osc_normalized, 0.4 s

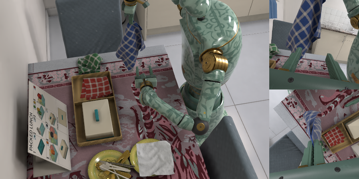R 451 -91 436, 0 1 -100, 36 93 1, 3. L 421 91 252, -9 -99 -6, -100 9 -1, 58. Base. Camera 675 1277 1629, -10 -61 -79, -98 19 -1

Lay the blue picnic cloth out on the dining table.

[0.037, 0.001, -0.012, 0.000, 0.007, 0.369, 1.00, -0.009, -0.132, 0.036, -0.013, -0.001, -0.016, -0.06, 0.000, 0.000, 0.000]
